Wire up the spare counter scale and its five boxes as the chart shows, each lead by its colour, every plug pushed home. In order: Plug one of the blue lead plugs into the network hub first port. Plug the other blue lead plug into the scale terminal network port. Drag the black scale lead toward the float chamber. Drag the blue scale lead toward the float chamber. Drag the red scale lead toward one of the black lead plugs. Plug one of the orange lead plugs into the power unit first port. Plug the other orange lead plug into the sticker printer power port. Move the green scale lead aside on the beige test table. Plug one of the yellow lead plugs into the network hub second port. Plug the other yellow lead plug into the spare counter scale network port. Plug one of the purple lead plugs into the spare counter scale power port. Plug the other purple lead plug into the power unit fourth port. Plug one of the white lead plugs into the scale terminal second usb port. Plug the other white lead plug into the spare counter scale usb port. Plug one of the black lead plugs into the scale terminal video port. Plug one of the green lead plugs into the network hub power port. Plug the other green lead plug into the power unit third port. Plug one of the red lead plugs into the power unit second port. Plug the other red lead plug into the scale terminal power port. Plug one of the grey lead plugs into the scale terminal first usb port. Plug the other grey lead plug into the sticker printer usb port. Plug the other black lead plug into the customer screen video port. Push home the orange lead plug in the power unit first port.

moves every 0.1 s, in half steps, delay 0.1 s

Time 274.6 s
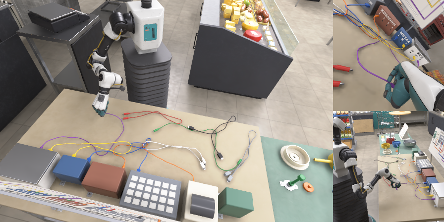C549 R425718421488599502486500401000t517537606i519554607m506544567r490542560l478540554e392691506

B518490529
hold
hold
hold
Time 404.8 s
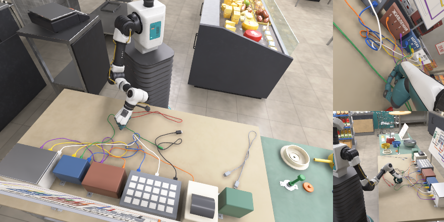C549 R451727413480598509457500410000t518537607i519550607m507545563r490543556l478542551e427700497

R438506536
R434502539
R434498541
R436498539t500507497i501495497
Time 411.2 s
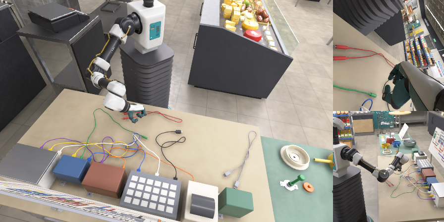C549 R478701407530592476563500578006t518532606i518562607m506543574r490540566l479539559e411669464

hold
B500499501
B500493508
B500483519
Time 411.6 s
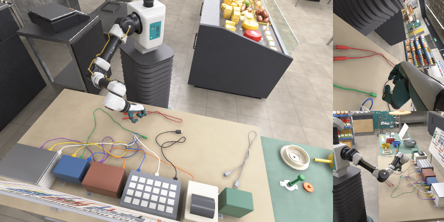C549 R478701406529593476563500578006t518532606i518562607m506543574r490540566l479539559e412669463

B501472532
R494500497 B501464541
B502461544
B501464540
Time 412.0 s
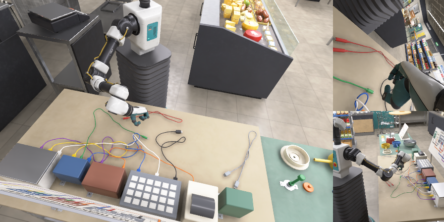C549 R483701399531593479555500583006t518532606i518562607m506543574r490540566l479539559e412669447

B501471532
B500483520
hold
hold
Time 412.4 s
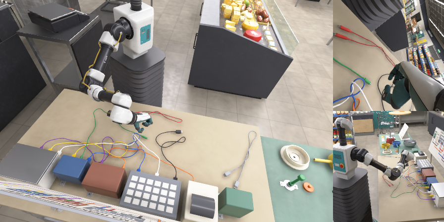C549 R488702392533593482548500588006t518532606i518562607m506543574r490540566l479539559e413669437

hold
hold
hold
hold
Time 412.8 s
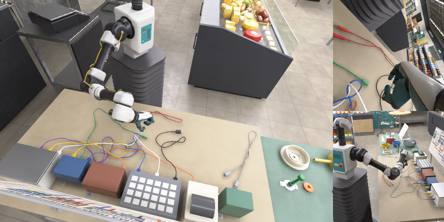C549 R488701394533593482548500588006t518532606i518562607m506543574r490540566l479539559e413669438

hold
hold
R499522504
R499548504
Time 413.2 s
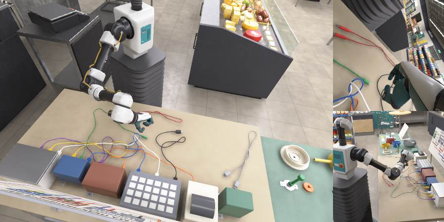C549 R488701393533593482548500588006t518532606i518562607m506543574r490540566l479539559e413669437

R499560504
R500550502
R500528502
R500508502
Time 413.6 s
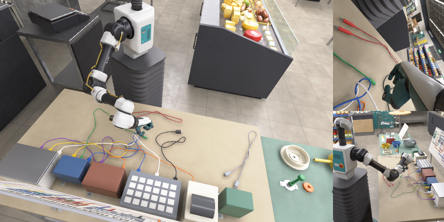C549 R488712393533593482548500588006t518532606i518562607m506543574r490540566l479539559e415674440

hold
hold
R502504502501500504500
R502512502505498511500
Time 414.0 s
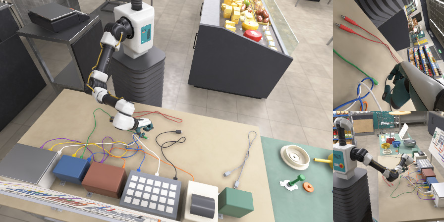C549 R488714393533593482548500588006t518532606i518562607m506543574r490540566l479539559e416675441

R504518503508496513500
R504520503508496513500
R502522502506498515500
R499522504506498515500
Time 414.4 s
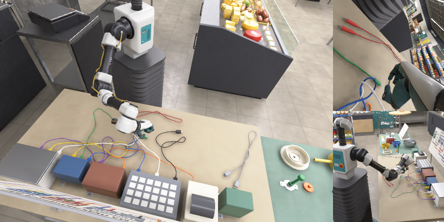C549 R488718393526596487546499589006t518532606i518562607m506543574r490540566l479539559e423678441

R497524506506498515500
R493528509506498515500
R484528512506500513500
R476524515505500511500
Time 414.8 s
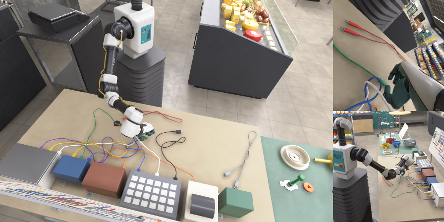C549 R487724394516598492545500589006t518532606i518562607m506543574r490540566l479539559e431680442

R474518514
R478514513
R486506510500500500500
R495500505
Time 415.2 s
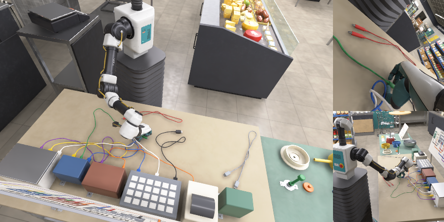C549 R482729396511599494545500589006t518532606i518562607m506543574r490540566l479539559e428682444

hold
hold
Rt500505500i500496501
hold
Ri500496501
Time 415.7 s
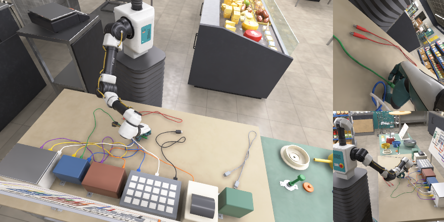C549 R481729397511599494545500589005t517532606i518561607m506543574r490540566l479539559e428682444

Rt500502500i500496501
Ri500495500
Rt500497500
Rt500498500i500499500
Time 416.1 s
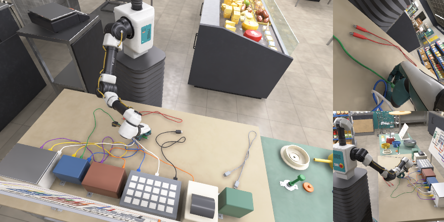C549 R481729397511599494545500589000t517536607i519556608m506543574r490540566l479539559e428682443

Rt500502498i500498499r500500499
Rt501505497i501496498m500500497r500500497l500500497
Rt501506497i501495498
R500494502m500500497r500500497
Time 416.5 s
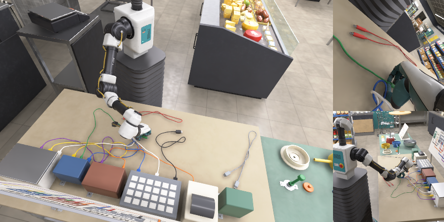C549 R481729397511599494545500589000t517536606i519554607m506543573r490540565l479540559e428682444

R501484504m500500497r500500497l501500498
R503470507t500504499m500500497r500500497l501501498
R505458509t500502499i500498499m500500497r500500497l500500498
R507452509t500502500i500499500m500500497r500501498l500500498
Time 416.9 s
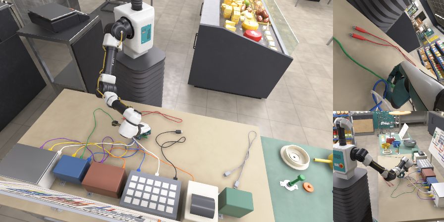C549 R482726397511599494545500589000t517537606i519554607m506543569r491540561l479540555e426681443

R509454511m500501498l500500499
R507466509i500498499m500501500r499502500
R503482505
hold
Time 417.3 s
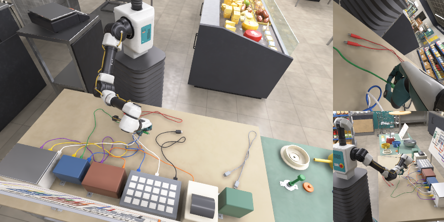C549 R483719398511599494545500589000t517536606i519554608m506544566r490541559l479540554e425679442

R500496502
hold
R498490502500504500500
R498480502498512500500
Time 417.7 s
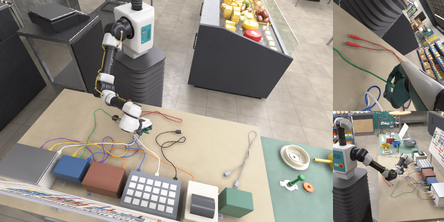C549 R483718398511599494546500589000t517536606i519554608m506544567r490542560l479540554e425679442

R494470497494522501500
R487466490492528501500
R480464483492534501500
R473468476494536501500
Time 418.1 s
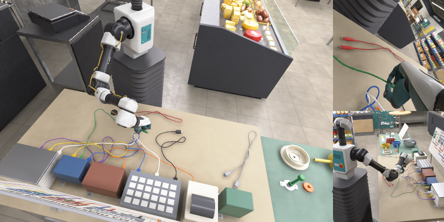C549 R481713396509599489559504580000t517536606i519554608m506544567r490542560l479540554e418676441

R466474469494536501500
R461480460492538503500
R456484455492538503500
R452490453492538503500
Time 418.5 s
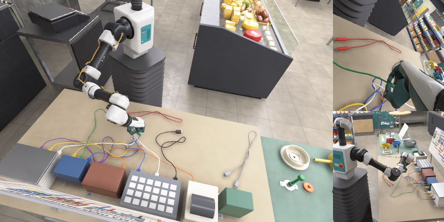C549 R473708387502598481580510559000t517536606i519554608m506544567r490542560l479540554e402663439

R449496448493538505500
R449502446493536505500
R449506444493536505500
R449510444493536505500
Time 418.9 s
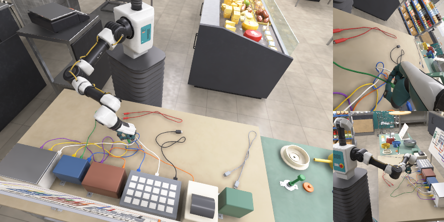C549 R463708377494597478591514538000t517536606i519554608m506544567r490542560l479540554e396656438

R451514445493538507500
R455518449493538507500t501503499m500500501l500500501
R459522450495536507500
R464526455495536507500t501504498i501497498
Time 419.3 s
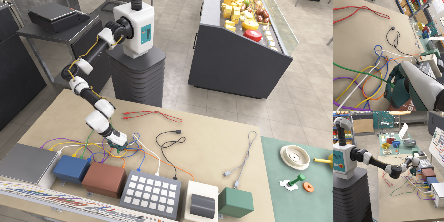C549 R452712366484596477597519512000t517537606i519554608m506544567r490542560l478540554e395654439

R473526460495534507500i501496498m500500499r500500499l500501499
R480524469495532507500t501504498m500500498r500500498l500501498
R487520478497526508500t501505498i501495498m500500497r500501497
R492516487497520506500i501495497m500500497l500501498
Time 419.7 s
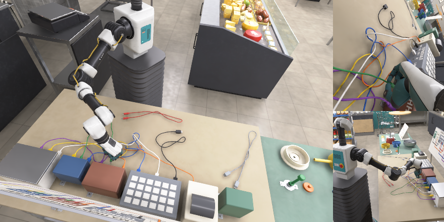C549 R446719357473594481596525486000t518537606i519554608m506544566r490542558l478541553e401663439

R499508494497512504500t501506497m500501498r500501498
Rt500504498i500496498
Rt500502499i500498499m500500501r500500501l501499500
Rm500499502r500499502l501499502
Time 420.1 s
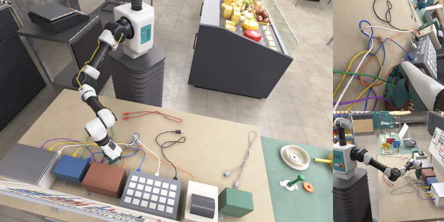C549 R445720356470594481595526480000t517537606i519554608m506545564r490543557l478542552e403665440

R500496502m500499503
R496496497r500499502
R491494489
R490494484
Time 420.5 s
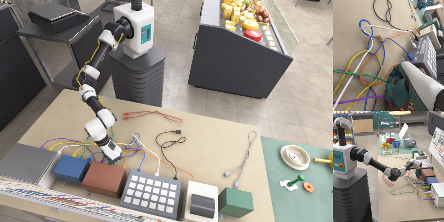C549 R445720355470594481595526481000t517537606i519554608m506544567r490542559l478541553e403665440

R494496487
R497498493
R499496496500500500500
R499494496494498501500i500497499m500500501l500499501
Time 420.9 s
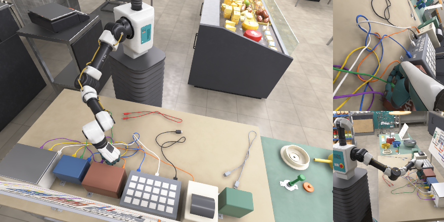C549 R444720352471594481595526481000t517537606i519554608m506544567r490541560l478541554e406666438

R503492494486496502500t500504498i500496498
R505490495477494505500m500500499r500500499l500500499
R507488495473494504500t501505498m500501498r500501498
R505488497479494503500i501495497m500500497
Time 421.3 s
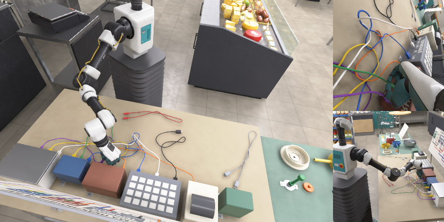C549 R444719351469590470595526481000t518537606i519554608m506544567r490541559l478540553e404666440

R503490496t500506498i501494497m500501498r500501498l500501498
R501492496496500501500m500501498r500501498
hold
Rm500500499
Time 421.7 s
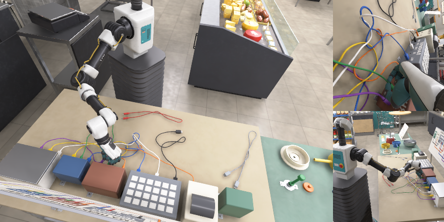C549 R445719351469588464595526481000t518537606i519554608m506545564r490543557l478541551e401666441

hold
R499494496496498501500t501509496i502491495
R497494492488496502500t501512493i502488492
R495492489486496502500t501513493i502488492
R496492487
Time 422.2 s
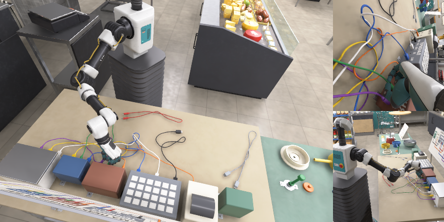C549 R445719350468586459595526481000t519538606i521553608m507545563r490543556l478541551e399665442

R494490485
R494490483
R494492487
hold
